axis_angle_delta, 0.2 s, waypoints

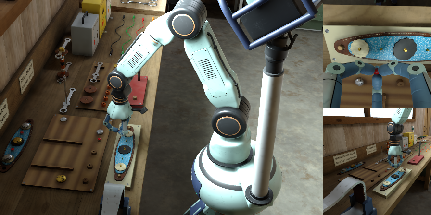R 347 -151 60, 0 0 -100, 62 79 0, 8, tips 0 -13 132, 10 6 132, -10 6 132. Base. Camera 379 1095 1090, -12 -80 -59, -99 9 8

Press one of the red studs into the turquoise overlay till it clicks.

position: -0.6 0.9 -0.4; rotation: 0.34 0.01 -0.94 0.7; gripper: 0.0; thumb: 0.0 0.3 -0.2; index: -0.6 -0.3 -0.4; middle: 0.5 -0.3 -0.3
base: 0.0 0.0 0.0
